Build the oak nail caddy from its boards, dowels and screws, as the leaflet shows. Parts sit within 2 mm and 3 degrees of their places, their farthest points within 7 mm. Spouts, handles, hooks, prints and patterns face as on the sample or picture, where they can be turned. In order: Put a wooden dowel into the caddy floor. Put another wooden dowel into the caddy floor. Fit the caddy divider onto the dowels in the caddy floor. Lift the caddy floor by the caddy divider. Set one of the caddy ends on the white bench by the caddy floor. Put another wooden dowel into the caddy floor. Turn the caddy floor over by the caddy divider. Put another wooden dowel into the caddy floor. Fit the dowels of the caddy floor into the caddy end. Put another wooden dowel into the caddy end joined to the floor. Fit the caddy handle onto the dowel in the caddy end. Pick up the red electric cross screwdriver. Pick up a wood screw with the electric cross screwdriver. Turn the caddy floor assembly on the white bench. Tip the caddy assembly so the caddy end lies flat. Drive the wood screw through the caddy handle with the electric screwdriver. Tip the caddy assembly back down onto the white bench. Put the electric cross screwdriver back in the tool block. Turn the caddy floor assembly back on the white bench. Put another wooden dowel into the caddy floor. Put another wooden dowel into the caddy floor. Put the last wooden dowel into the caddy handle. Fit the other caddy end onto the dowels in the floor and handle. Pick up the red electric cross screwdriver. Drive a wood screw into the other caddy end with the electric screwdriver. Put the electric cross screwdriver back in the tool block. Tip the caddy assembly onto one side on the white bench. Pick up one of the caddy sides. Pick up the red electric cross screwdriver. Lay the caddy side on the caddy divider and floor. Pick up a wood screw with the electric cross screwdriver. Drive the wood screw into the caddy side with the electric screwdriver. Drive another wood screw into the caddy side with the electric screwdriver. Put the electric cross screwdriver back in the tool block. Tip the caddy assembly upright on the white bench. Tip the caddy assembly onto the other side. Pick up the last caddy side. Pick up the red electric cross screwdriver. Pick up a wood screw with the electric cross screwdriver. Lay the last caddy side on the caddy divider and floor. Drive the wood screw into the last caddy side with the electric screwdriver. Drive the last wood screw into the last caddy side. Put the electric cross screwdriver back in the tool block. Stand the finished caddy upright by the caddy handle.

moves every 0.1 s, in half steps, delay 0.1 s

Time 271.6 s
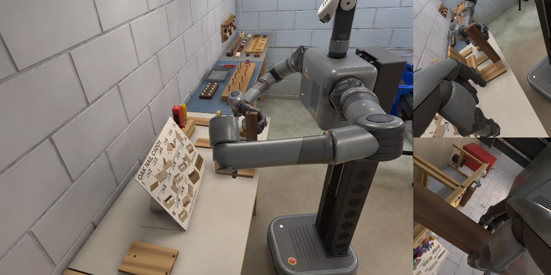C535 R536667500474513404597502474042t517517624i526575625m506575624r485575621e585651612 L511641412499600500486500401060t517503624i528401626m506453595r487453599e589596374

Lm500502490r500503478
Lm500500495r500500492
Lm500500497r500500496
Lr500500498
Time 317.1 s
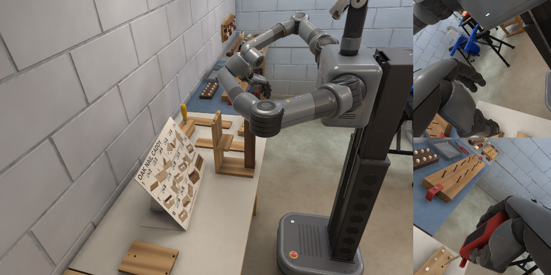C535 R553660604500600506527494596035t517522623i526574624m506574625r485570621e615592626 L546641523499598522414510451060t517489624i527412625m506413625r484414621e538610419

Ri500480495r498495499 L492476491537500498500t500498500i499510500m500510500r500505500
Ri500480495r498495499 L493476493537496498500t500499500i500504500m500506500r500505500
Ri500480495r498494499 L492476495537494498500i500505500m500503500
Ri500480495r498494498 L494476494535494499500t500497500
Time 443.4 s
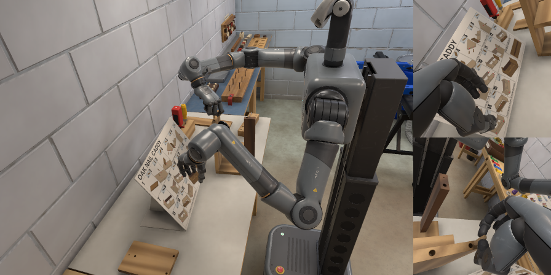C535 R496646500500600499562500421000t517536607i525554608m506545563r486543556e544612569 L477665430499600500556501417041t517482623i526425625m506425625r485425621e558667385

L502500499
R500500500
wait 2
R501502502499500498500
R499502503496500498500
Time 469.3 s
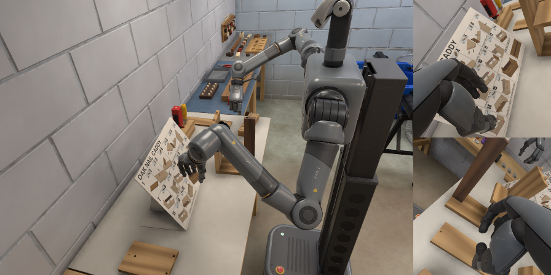C535 R528679559499600499472499404006t517530608i525562609m506544574r487540566e610605606 L478665430499600500556501417041t517482623i526425625m506425625r485425621e558668385

R545554573500510500500
R543556575500510500500
R543556575502512499500
R542554573502510499500
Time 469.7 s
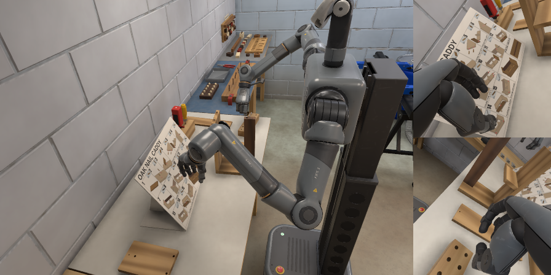C535 R538691576499600499464499407006t517530608i525562609m506544574r487540566e619602605 L478665430499600500556501417041t517482623i526425625m506425625r485425621e558668385

R536554565500508500500
R530554552500508500500
R522550536
R513544520502504499500
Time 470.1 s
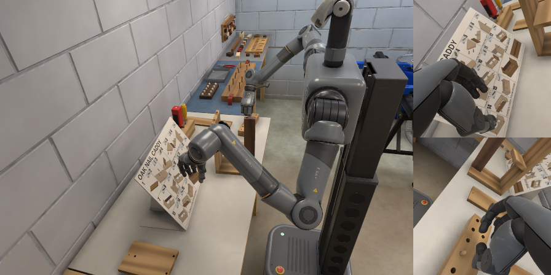C535 R546704590499600499458499409006t517530608i525562609m506544574r487540566e621604605 L478665430499600500556501417041t517482623i526425625m506425625r485425621e558668385

R506530508
R501518502
hold
R499502498
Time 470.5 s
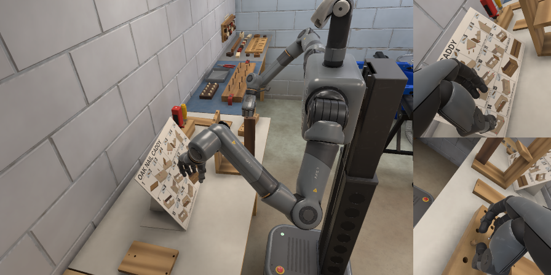C535 R546709591500600499456499410006t517530608i525562609m506544574r487540566e621607605 L477665430499600500556501417041t517482623i526425625m506425625r485425621e558668385

hold
hold
R500502500
R502506499
R502512499
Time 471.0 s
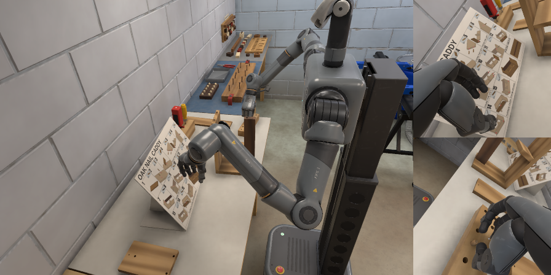C535 R546709591500600500456499410006t517530608i525562609m506544574r487540566e621608605 L477665430499600500556501417041t517482623i526425625m506425625r485425621e558668385

R501516497499500503500
R502516499
R500514500500500500500
R500514500
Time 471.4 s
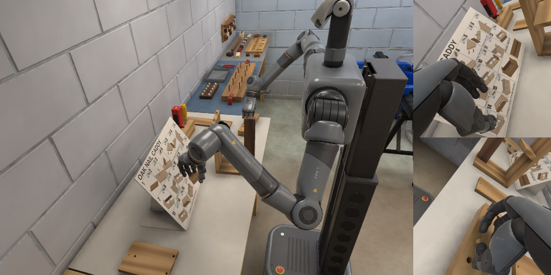C535 R546712591499600499456499410006t517530608i525562609m506544574r487540566e620610605 L477665430499600500556501417041t517482623i526425625m506425625r485425621e558668385

R500514500
R500510500
R500506500
hold
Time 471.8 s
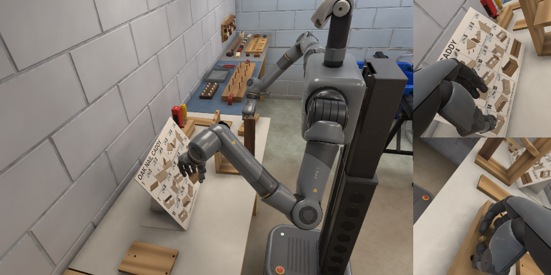C535 R546715590499600499456499410006t518530608i525562609m506544574r487540566e620612605 L477665430499600500556501417041t517482623i526425625m506425625r485425621e558668385

hold
hold
Rt500504500i500495500
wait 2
Rt500503500i500495500
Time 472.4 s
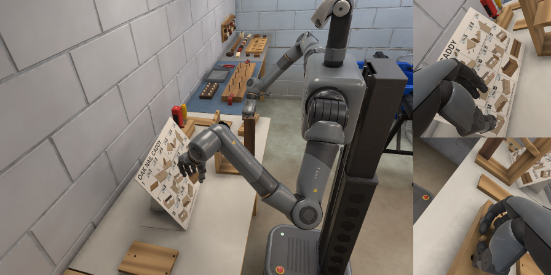C535 R546715591499600499456499410002t517532607i525559609m506544574r487540566e620612605 L478665430499600500556501417041t517482623i526425625m506425625r485425621e558668385

hold
Rt500502500i500496500
Rt500499500i500500499
Rt500501499i500498498m500500498r500500498
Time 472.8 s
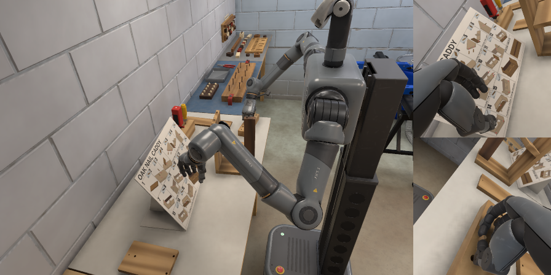C535 R546715590499600499456499410000t517535607i525555609m506544574r487540566e620612605 L478665430499600500556501417041t517482623i526425625m506425625r485425621e558668385

Rt501503499i500497498m500500497r500500497
hold
Ri500496499m500500497r500500497
Rt501504499m500500497r500500497
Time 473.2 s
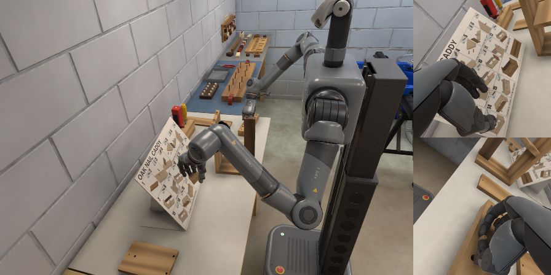C535 R546715591499600499456499410000t518535607i525554608m506544572r487540564e620612605 L478665430499600500556501417041t517482623i526425625m506425625r485425621e558668385

R500500500m500500497
R500500500m500500497r500500497
Ri500496498m500500497
hold
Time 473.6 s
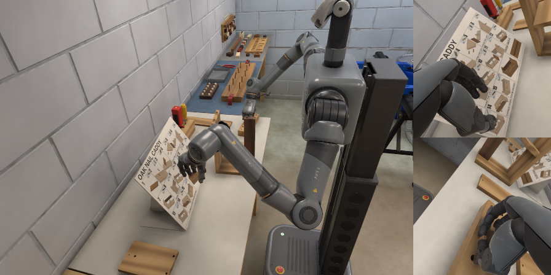C535 R546715590499600499456499410000t518535607i525554608m506544568r487540561e620612605 L477665430499600500556501417041t517482623i526425625m506425625r485425621e558668385

Rm500500497r500501498
hold
hold
R500498500m500501498r500501499
R500496500
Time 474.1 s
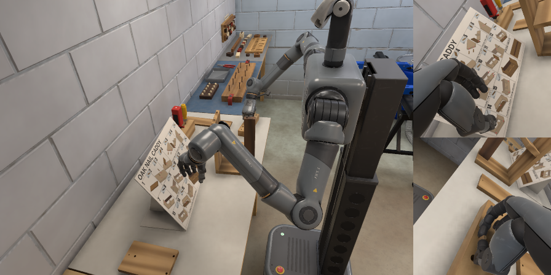C535 R546715590499600499456499410000t518535607i525554608m506544564r487541558e620612605 L477665430499600500556501417041t517482623i526425625m506425625r485425621e558668385

R500490500
R500484500r500501499
R500480500
R500474500
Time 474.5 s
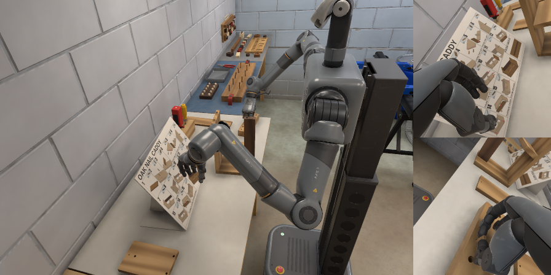C535 R546712590499600499456499410000t518535607i525554608m506545563r486542557e621609605 L477665430499600500556501417041t517482623i526425625m506425625r485425621e558668385

R499466496500498500500
R497456485500494500500
R494450470500490500500
R492444452500484500500
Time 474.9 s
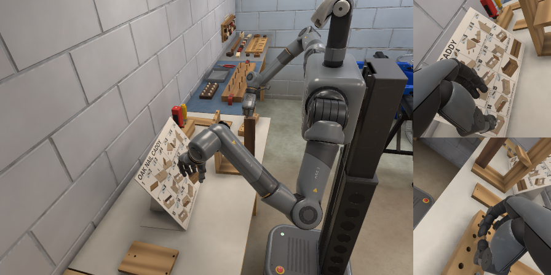C535 R546703587499600500460499408000t518535607i525554608m506545563r486543556e622603604 L478665430499600500556501417041t517482623i526425625m506425625r485425621e558668385

R488442436500478500500
R485440424499474498500
R487442420499472498500
R486442418500470500500
